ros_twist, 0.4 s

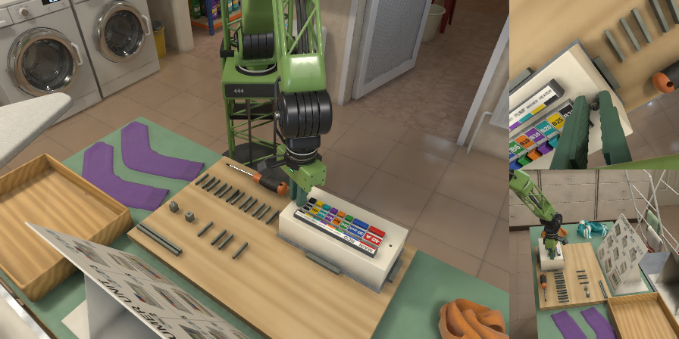R 833 121 93, 0 0 -100, -83 -56 0, 14. Base. Camera 1437 62 720, -75 -5 -66, -4 100 -3

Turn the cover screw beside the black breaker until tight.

twist: {linear: {x: 0.003, y: 0.003, z: -0.002}, angular: {x: -0.01, y: -0.01, z: 0.81}}
gripper: {position: 0.014}
cmd_vel: {linear: {x: 0.000, y: 0.000}, angular: {z: 0.000}}
